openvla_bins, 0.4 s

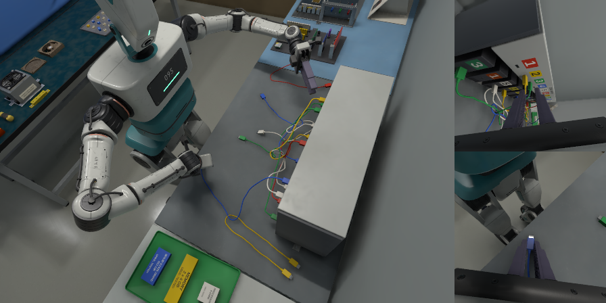R -113 54 1102, 4 8 100, 98 -19 -2, 16. L 323 -238 1006, 20 92 -33, -14 -31 -94, 22. Base. Camera 968, -13 -51 -85

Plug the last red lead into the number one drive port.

128 128 128 128 128 128 0 118 122 123 183 132 127 45 128 128 128
